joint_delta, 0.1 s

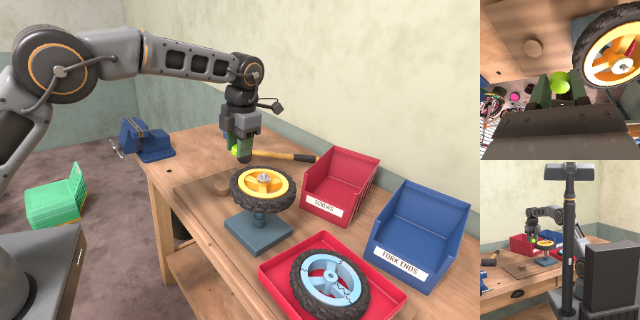R joints -19 35 67 0 77 0, 576 180 207, 0 1 -100, 32 -95 0, 34. Torso joints 513. Camera 390 -392 519, 27 82 -50, 96 -29 5

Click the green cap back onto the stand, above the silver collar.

R554500477498523447466
